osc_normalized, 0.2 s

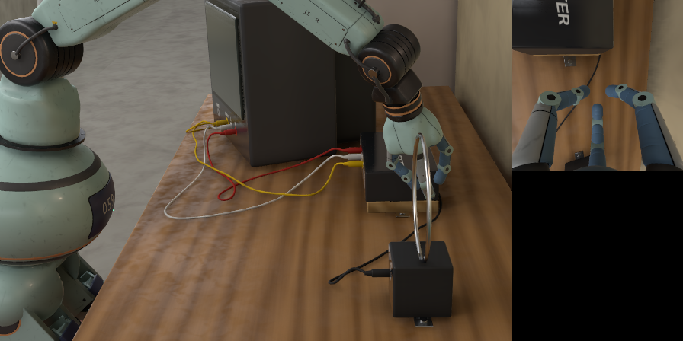R 646 -127 86, 28 25 -93, 84 -53 11, 28, tips 0 -22 147, 19 11 147, -19 11 147. Base. Camera 480 -1315 569, -9 93 -35, 100 8 -6

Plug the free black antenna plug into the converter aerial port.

[0.008, 0.004, -0.004, -0.006, -0.007, 0.009, 0.61, 0.000, 0.000, 0.000, 0.000, 0.000, 0.000, 0.000, 0.000, 0.000, 0.000, 0.000, 0.000]
